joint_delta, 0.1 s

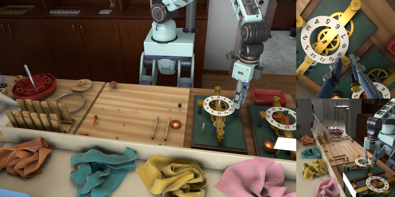R joints -63 51 -41 79 34 63 139, 490 365 103, 0 0 -100, -85 53 0, 24. Torso joints 312. Base. Camera 1243 196 681, -77 -20 -61, -21 98 -6

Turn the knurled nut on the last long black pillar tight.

R483512466501531510647489 B500500500
